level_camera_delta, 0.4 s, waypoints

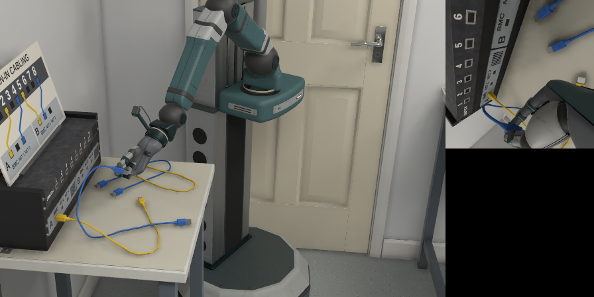R -253 816 1535, -37 -17 -91, -30 95 -5, 2, tips 17 34 124, 17 58 126, 7 45 62. Base. Camera 949, 1 44 90, 100 -1 0

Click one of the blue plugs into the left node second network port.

R502498497493504493498t502521492i502478491m500500500 B500500500
